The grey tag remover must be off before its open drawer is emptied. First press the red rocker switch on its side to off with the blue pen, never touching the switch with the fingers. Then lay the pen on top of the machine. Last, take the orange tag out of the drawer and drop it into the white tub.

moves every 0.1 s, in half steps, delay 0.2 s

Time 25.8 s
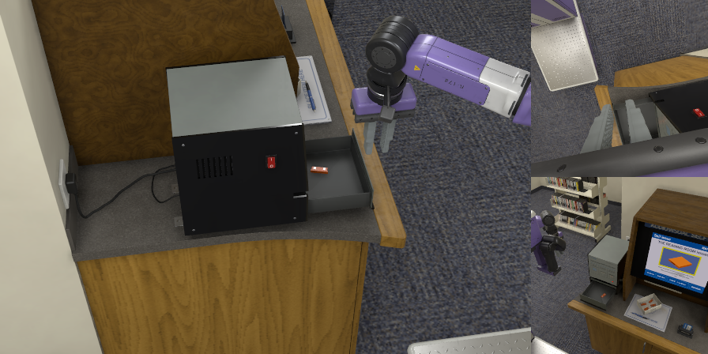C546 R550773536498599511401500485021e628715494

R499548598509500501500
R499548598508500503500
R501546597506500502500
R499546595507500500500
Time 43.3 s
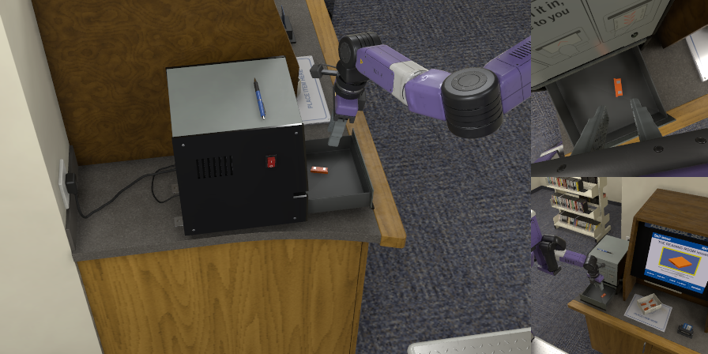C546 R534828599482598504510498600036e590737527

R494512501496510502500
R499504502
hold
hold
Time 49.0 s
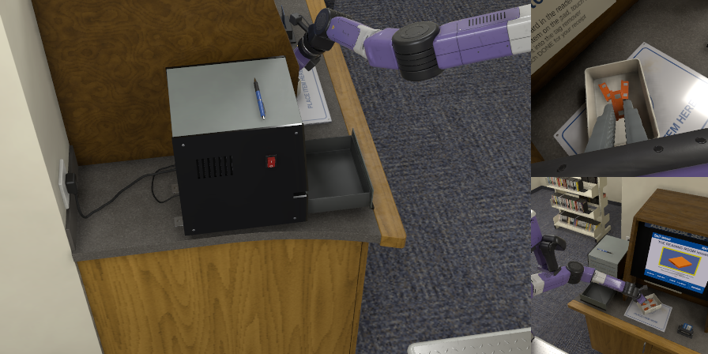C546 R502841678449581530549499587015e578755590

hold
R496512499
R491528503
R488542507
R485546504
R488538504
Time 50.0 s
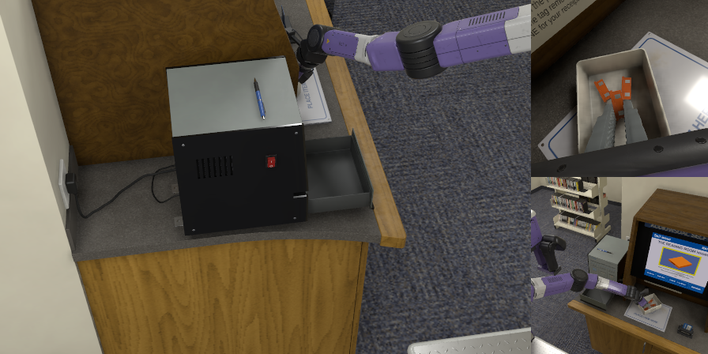C546 R498854680449581529549499587015e583762601

hold
R501496498500500500516
hold
R503496499
hold
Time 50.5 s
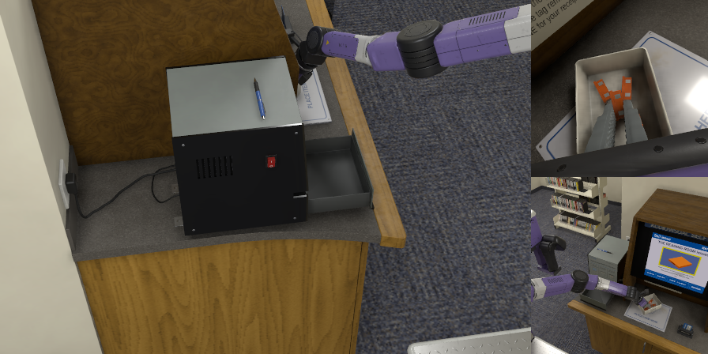C546 R498854680449581529549499587015e583762601

hold
hold
R504488498
R509474497
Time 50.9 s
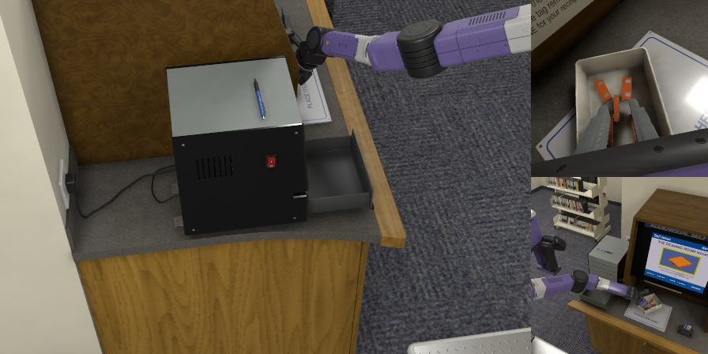C546 R498854680449581530549499587031e583762601

R514452493
R519432489
R532424492500502500540
R550424500500502500540
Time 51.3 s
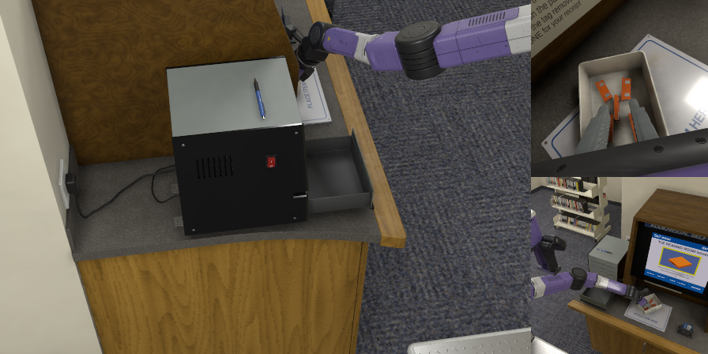C546 R500847679449581530549499587031e579757593

R566430506499500497540e483460457
R575438509499500497540e487464465
R575446509500500500528e492474473
R570450511
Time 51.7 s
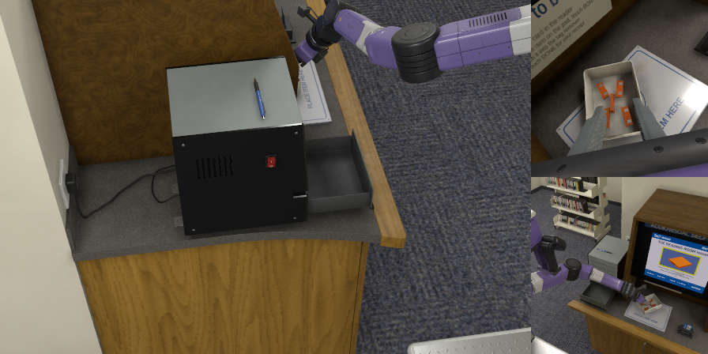C546 R511832679449581530549499587063e576749582

R558460510
R542470506
R525482502
hold
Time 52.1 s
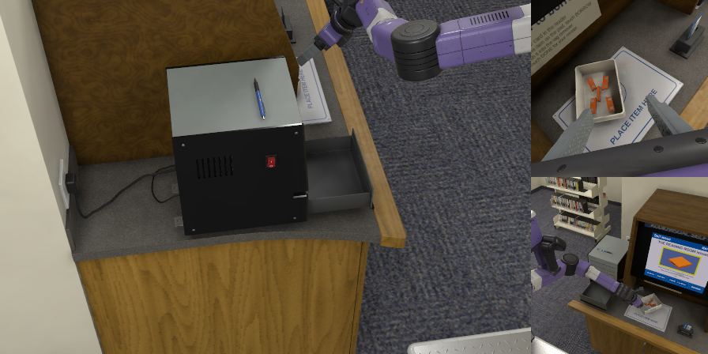C546 R525822681449580530549499587080e575746579

hold
hold
hold
hold
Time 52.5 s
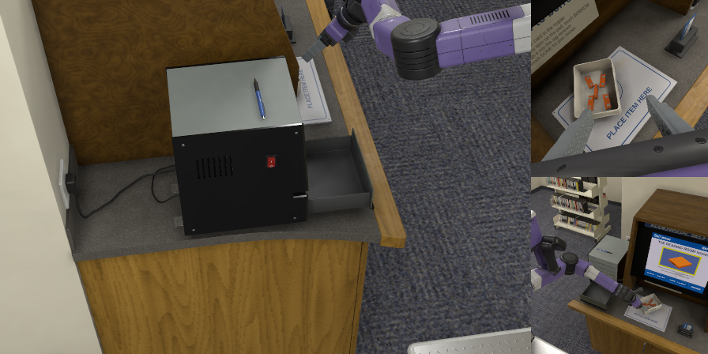C546 R526821682449581530549499587080e575745579

hold
hold
hold
hold
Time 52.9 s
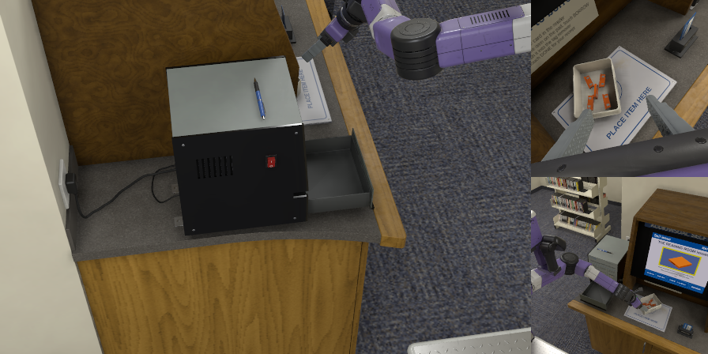C546 R526821682449581530549499587080e575745579

hold
hold
hold
hold
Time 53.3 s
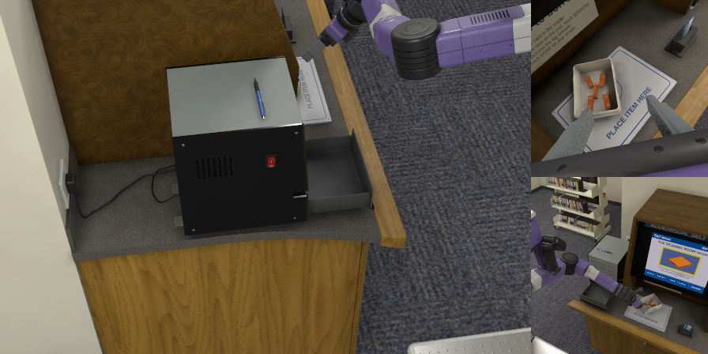C546 R526821682449581530549499587080e575745579

done
